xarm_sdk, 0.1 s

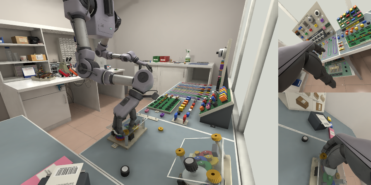R 352 -456 85, 0 0 -100, -66 -75 0, 21, tips 11 29 124, 22 64 125, 5 65 126, -12 43 56, -28 41 51. L 290 320 189, 24 0 -97, -97 0 -24, 96, tips 15 12 123, 26 -105 124, 5 -106 125, -16 -106 122, -40 -102 103. Base. Camera 503 -867 391, -22 92 -31, 97 22 -1
right.set_servo_cartesian([351.7, -456.5, 84.5, -179.9, 0.0, -41.6])
right.set_gripper_position(183)
right.move_thumb(11.2, 28.6, 124.4)
right.move_index(21.9, 63.8, 125.4)
right.move_middle(5.0, 64.8, 126.3)
right.move_ring(-11.8, 42.7, 55.7)
right.move_little(-27.8, 40.5, 50.7)
left.set_servo_cartesian([289.5, 319.6, 189.4, -166.1, 0.1, -90.2])
left.set_gripper_position(850)
left.move_thumb(15.0, 12.0, 123.1)
left.move_index(25.9, -105.4, 124.4)
left.move_middle(5.0, -106.2, 125.3)
left.move_ring(-16.1, -106.3, 121.7)
left.move_little(-39.7, -102.0, 103.2)
base.move(0.0, 0.0, 0.0)

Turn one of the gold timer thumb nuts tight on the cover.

right.set_servo_cartesian([351.8, -455.4, 84.5, -179.8, 0.1, -41.8])
right.set_gripper_position(199)
right.move_thumb(12.6, 26.6, 124.3)
right.move_index(22.0, 66.8, 125.3)
right.move_middle(5.0, 67.3, 125.7)
right.move_ring(-11.6, 42.7, 55.6)
right.move_little(-27.5, 39.9, 50.4)
left.set_servo_cartesian([289.5, 319.9, 189.5, -166.1, 0.1, -90.2])
base.move(0.1, 0.0, 0.0)
